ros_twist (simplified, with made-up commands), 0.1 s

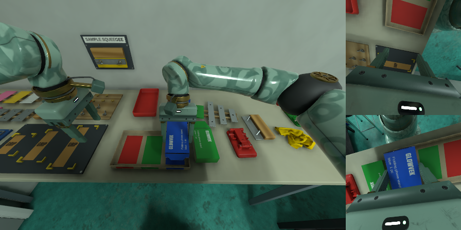R 432 -12 903, -40 0 -91, 2 100 0, 76. L 432 261 961, 1 0 -100, -100 2 -1, 74. Base. Camera 210 1 1238, 71 1 -71, 1 -100 0

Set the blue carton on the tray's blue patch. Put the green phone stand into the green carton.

right_twist: {linear: {x: 0.004, y: 0.002, z: -0.005}, angular: {x: 0.22, y: -0.35, z: 0.06}}
right_gripper: {position: 0.067}
left_twist: {linear: {x: 0.000, y: 0.000, z: 0.000}, angular: {x: 0.00, y: 0.00, z: 0.00}}
left_gripper: {position: 0.074}
cmd_vel: {linear: {x: 0.000, y: 0.000}, angular: {z: 0.00}}
